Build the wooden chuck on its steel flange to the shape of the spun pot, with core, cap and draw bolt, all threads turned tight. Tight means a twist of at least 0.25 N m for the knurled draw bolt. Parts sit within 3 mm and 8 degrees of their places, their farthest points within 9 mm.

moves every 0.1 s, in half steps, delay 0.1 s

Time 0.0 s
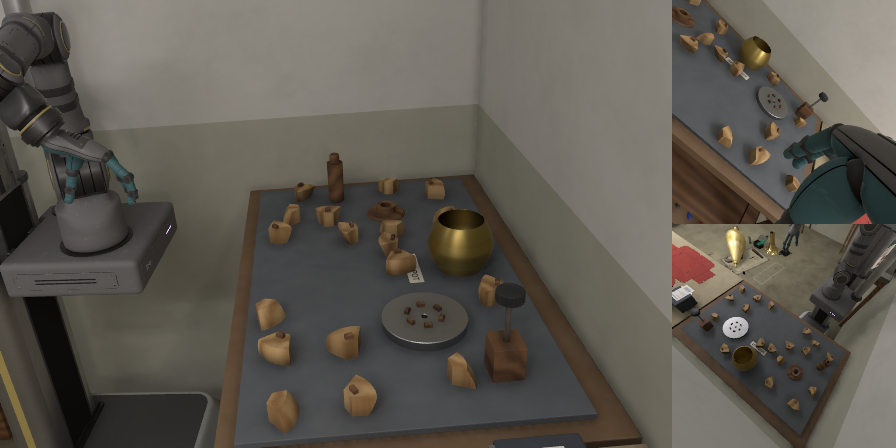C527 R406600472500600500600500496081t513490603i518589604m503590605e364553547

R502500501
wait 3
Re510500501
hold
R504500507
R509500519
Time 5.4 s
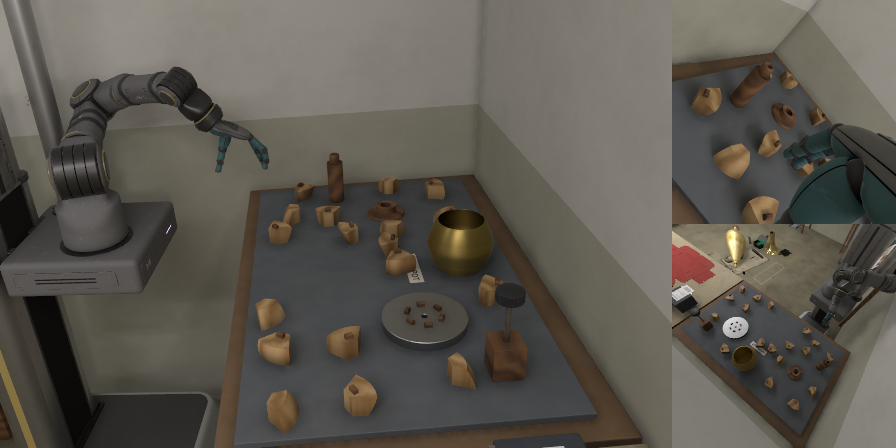C527 R442631575500600500599500517081t513490603i518589604m503590605e356602612

B544482519
B552479522
B552479522
B546482519
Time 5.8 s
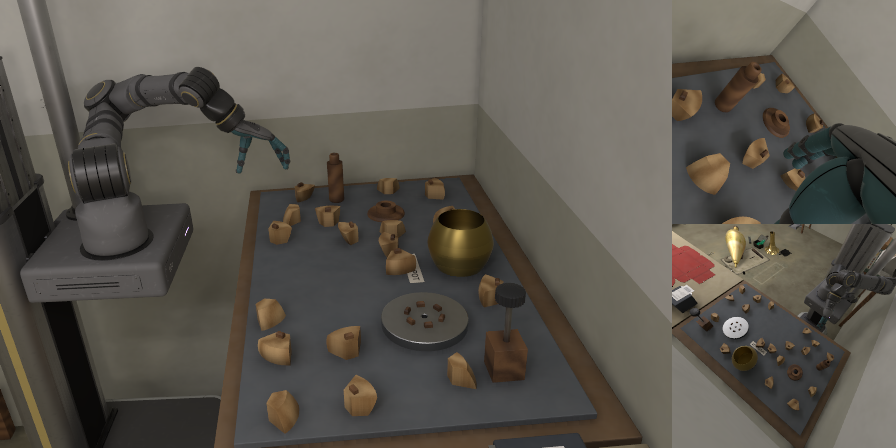C527 R454631573500600500598500520081t513490603i518589604m503590605e369602606

B533486514
B517493508
hold
hold
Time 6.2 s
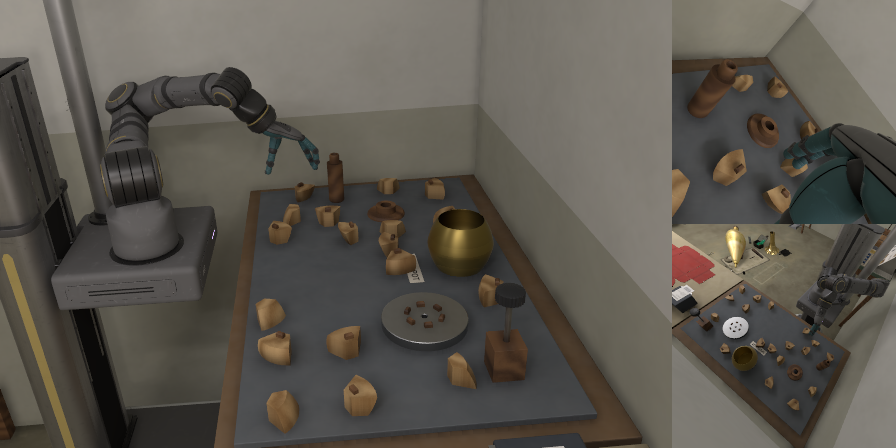C527 R470631570500600500597500525081t513490603i518589604m503590605e380602600

hold
hold
R510492494500502500500
R520482489500504500500e514472496
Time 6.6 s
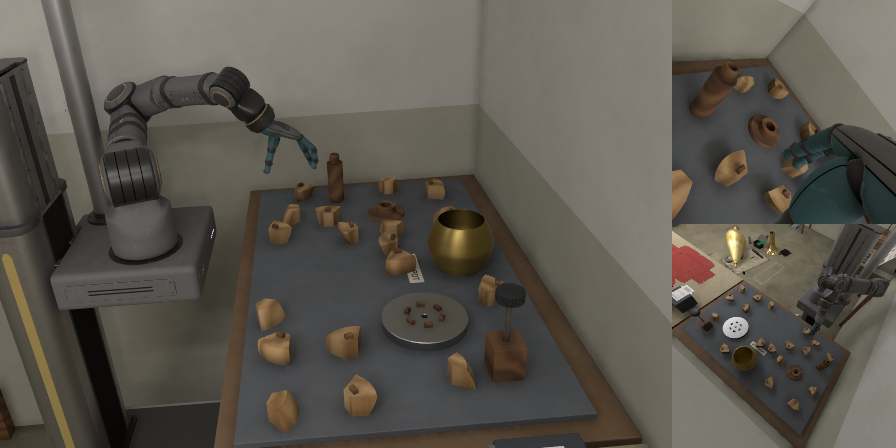C527 R469631571500600500597500525081t513490603i518589604m503590605e380602600

R539470480500508500500e527442487
R558466471500512500500e540422478
R582472461500518500500
R601482452500522500500
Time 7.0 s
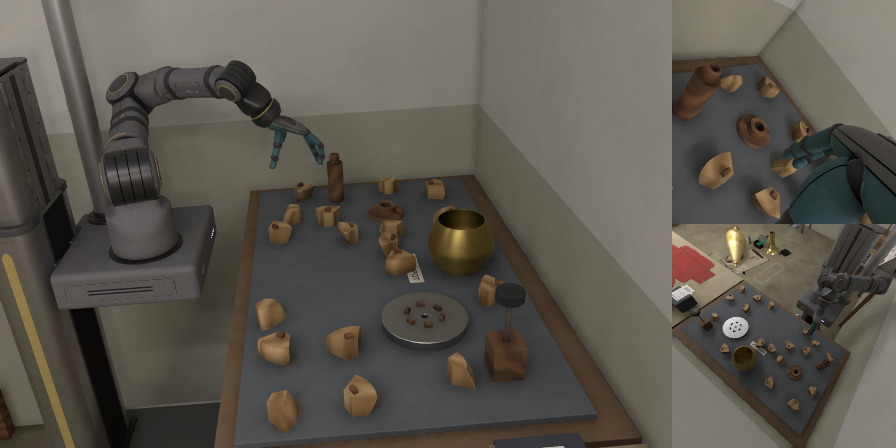C527 R474627568500600500598500522081t513490603i518589604m503590605e383595599

R616492444500524500500e615466485
R623496441500526500500e621480483
R623500441501526498500e621492478
R618500444501526498500e613502474
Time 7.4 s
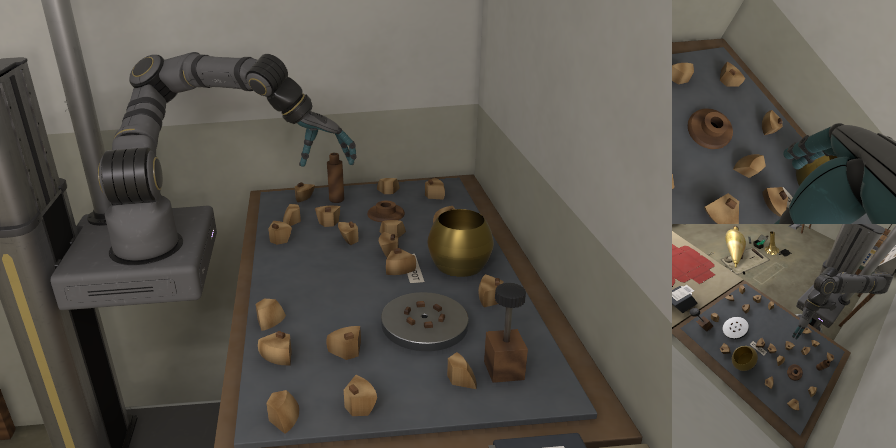C527 R492625560499600500600501509081t513490603i518589604m503590605e401587596

R604502450501522498500e598506472
R585500458501518498500e580510473
R561500469501514498500
R539500480
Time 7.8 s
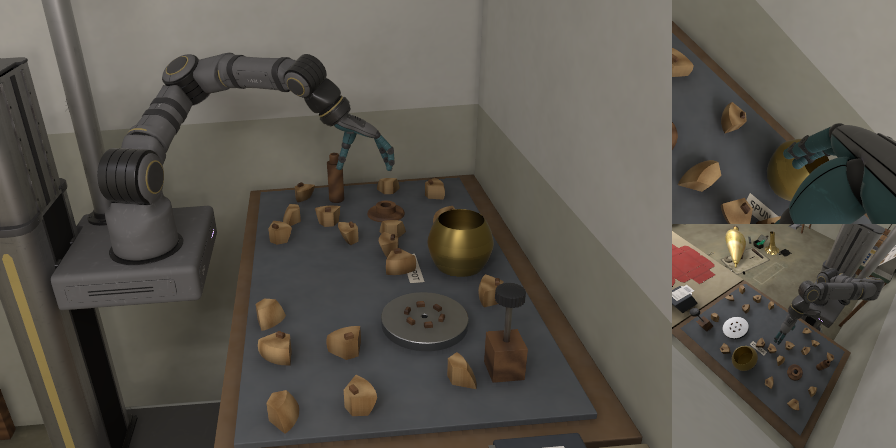C527 R510625551499600500600501495081t513490603i518589604m503590605e419587591

R522502490
R510502494500502500500
hold
hold
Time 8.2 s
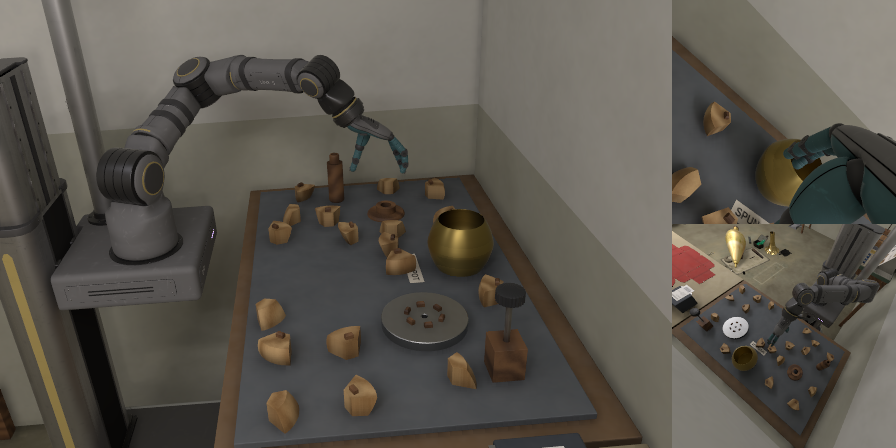C527 R515625549500600500600500491081t513490603i518589604m503590605e423588589

hold
hold
hold
R498498499
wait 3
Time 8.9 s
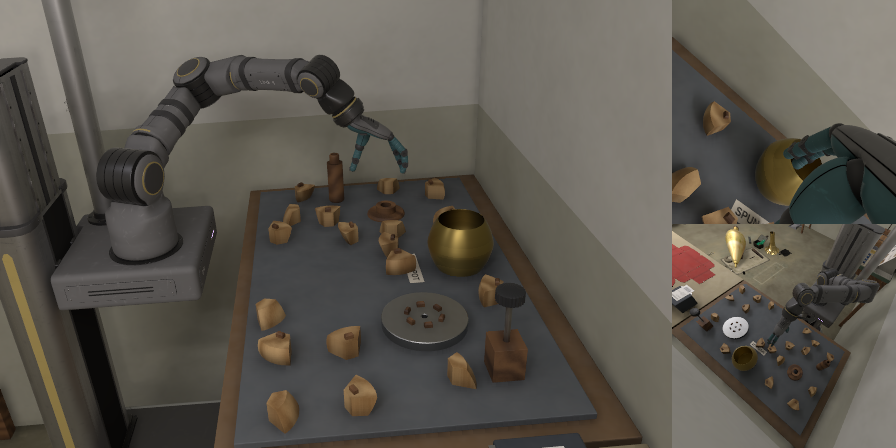C527 R515625549500600500600500491081t513490603i518589604m503590605e423588589

hold
R496508501501496498500t500505501i500495501m500494500
R490516506499492496500t500511501i500489501m500489500
R478534512500486492500t500511501i500488501m500488500
R465550519499478489500t500512500i500488500m500488500
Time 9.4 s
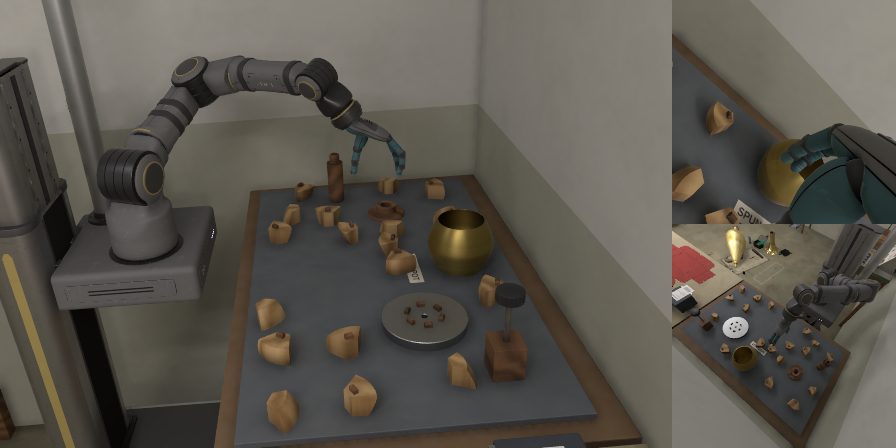C527 R515626549501600500600499492077t513494604i518583605m503584605e422588589

R453572526500470485500t500504500i500498500m500499500e446494520
R444590530501464482500t501518500i500489500m500494500e447496518
R444600530501462482500t500503500i500497500e458502515
R447602526502466484500t500511500i500493500e473508513
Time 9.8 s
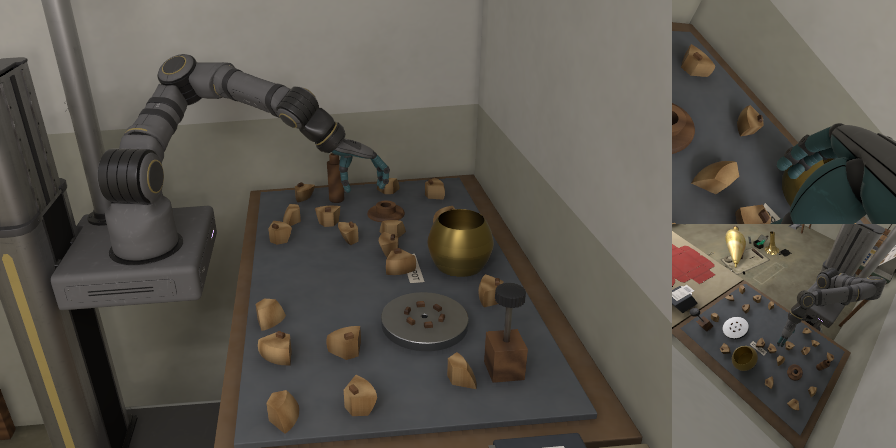C527 R507639554510599501599490511050t513510605i518571606m503575605e414587593

R459590520501472488500t499496500i500502500
R471576513503480490500
R486554506
R493536502
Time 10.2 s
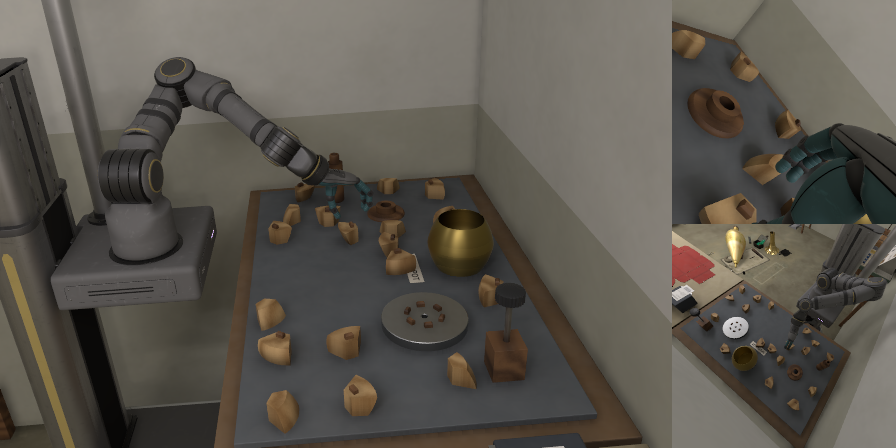C527 R500654558517598504595482526049t512509605i518570606m503571605e411589595

hold
hold
R501502498
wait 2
R500510500
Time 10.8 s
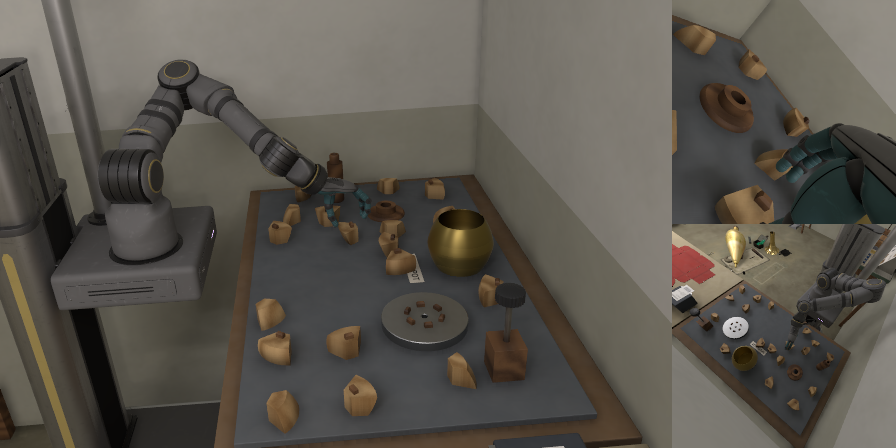C527 R500657558518598505595482527051t512508605i518571606m503571605e412590595

R500520500498498499500
R498528499
R501528498
R501526498
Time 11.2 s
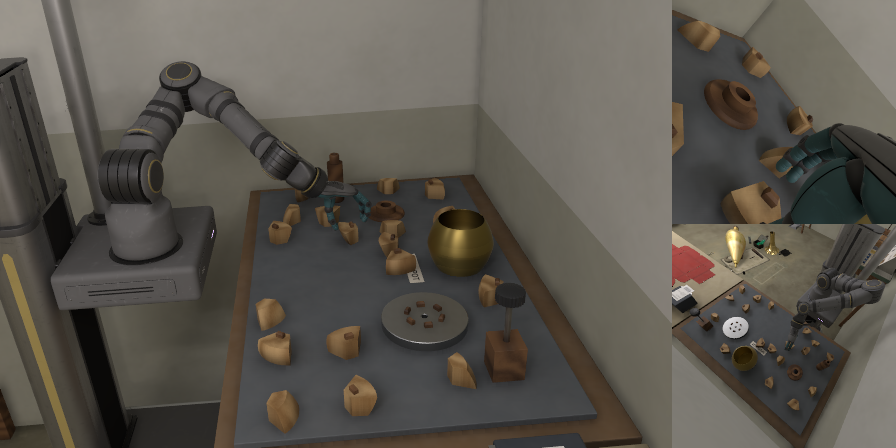C527 R499660558518598504594482528051t512508605i518571606m503571605e413592595

R501524498t500501500i500499500m500497500
R501518498t500503500i500496500m500495500
R501512498m500495500
Ri500496500m500495500
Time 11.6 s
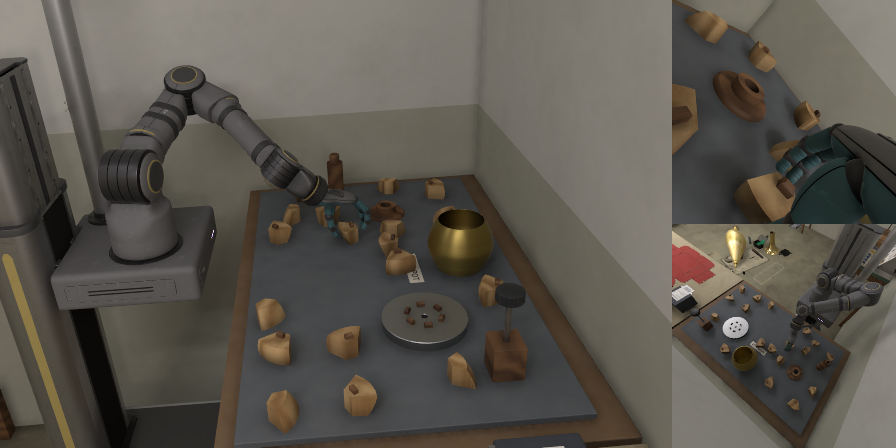C527 R499664558518598504594482528048t512509605i518570606m504569605e414594596

R500502500t500503500i500495500m500495500
Rt500503500i500494500m500495500
Rt500504500i500494500m500495500
R501500498t500505500i500493500m500495500
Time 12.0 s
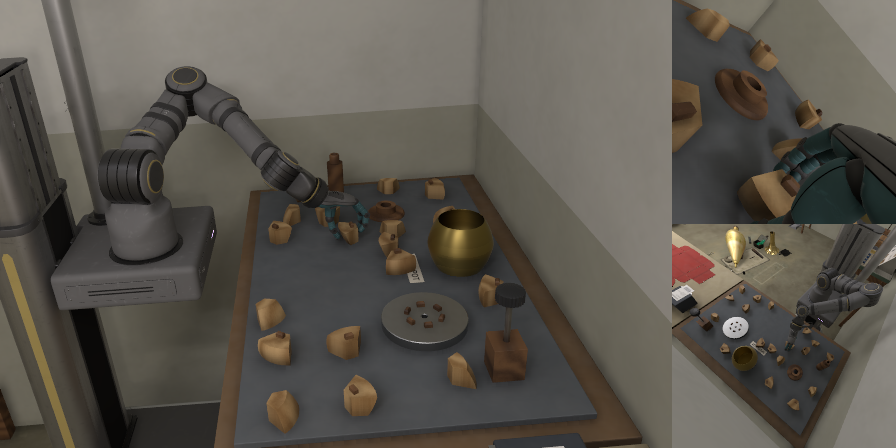C527 R499665559518598504594482528039t512512605i518564606m504563605e415594596

Ri500493500m500495500
Rt500501500i500495500m500495500
Rt501504499i500497499m500499499
Rt501510498i500495498m500499499
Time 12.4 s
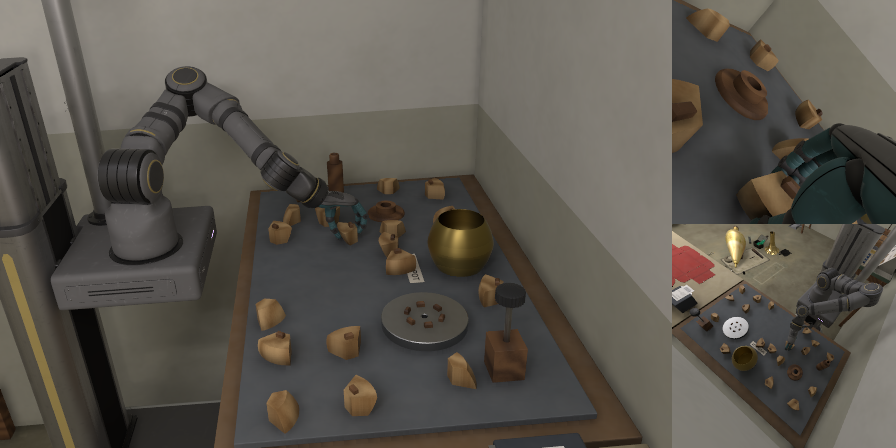C527 R499665558518598504594482528032t512514605i518558606m504558606e415594596

Rt501515497i500494498m500499499
Rt501513498i500493498m500497499
Ri499491498m500496499
Rm500495499
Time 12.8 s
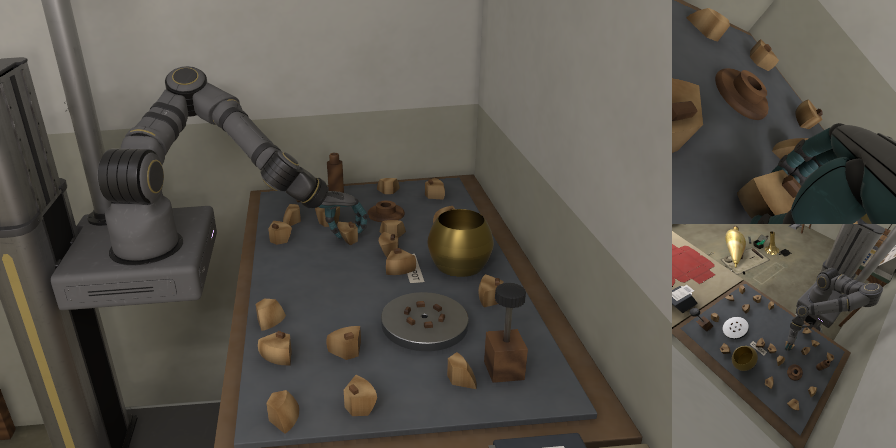C527 R499665558518598504594482528030t513516604i518558605m504559605e415594596

R501498498
R501492498
R501482498
R502466494500502500500
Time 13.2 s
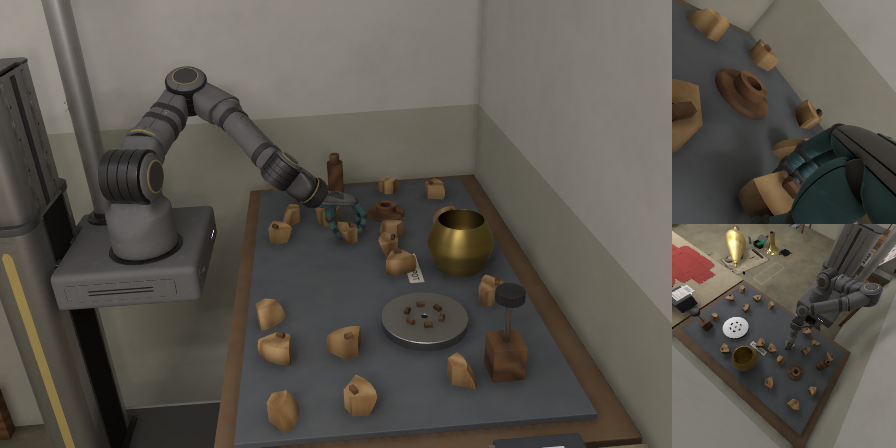C527 R499665558518598504594482528030t513515605i517558605m503558605e415594596

R506452487500504500500
R511446470500508500500
R516448451500512500500
R523462427500518500500
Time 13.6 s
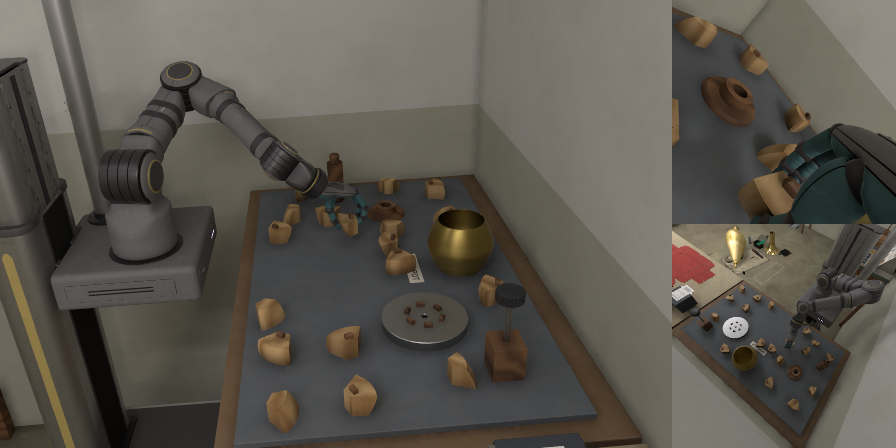C527 R500658557518598504595482526030t513515605i517558605m503558605e413591595

R528476408500524500500
R535488393500528500500e566506473
R538496382498530499500
R539500376498532499500
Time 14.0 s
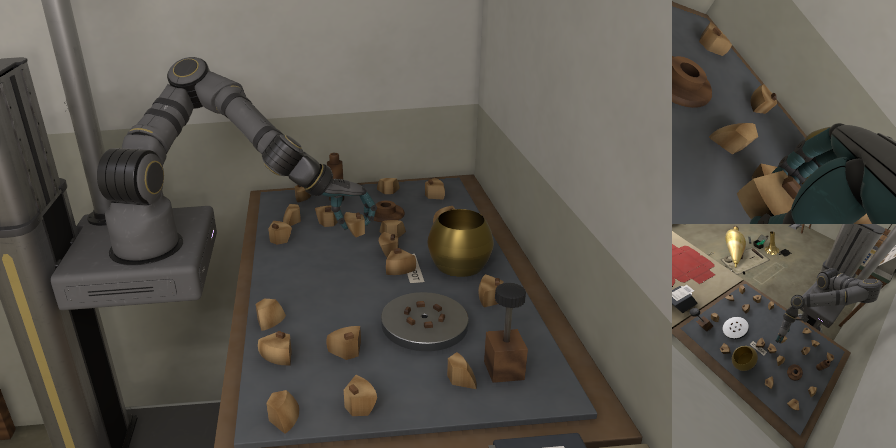C527 R504653543518598501597482514030t513515605i517558605m503558605e421589591

R538500374499532498500
R538500374499532498500
R538500376499532498500
R539500376498532499500
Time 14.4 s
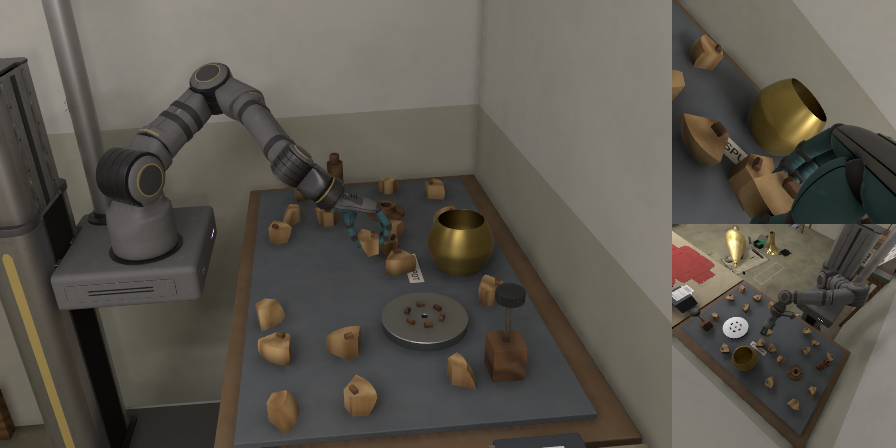C527 R511653522519598497598481496030t513515605i517558605m503558605e434591583

R539500376498532499500e565526440
R538500380498532499500
R537500386498530499500
R530498401499526498500
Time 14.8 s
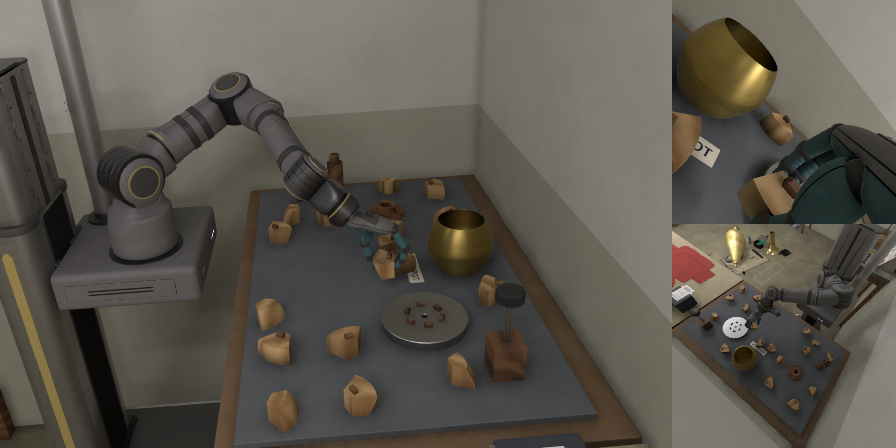C527 R517653501518598493596481478030t513515605i517558605m503558605e445594573

R526498416499522498500
R519498441499516498500
R513500460498512499500t500512498i500492498
R505502481
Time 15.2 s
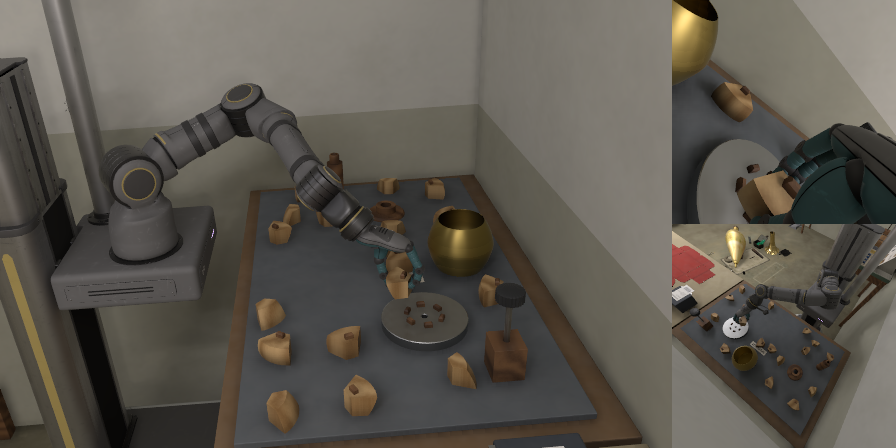C527 R522653486517598491592480466030t513515605i517558605m503558605e451597563

R503504490
R501504498
hold
hold
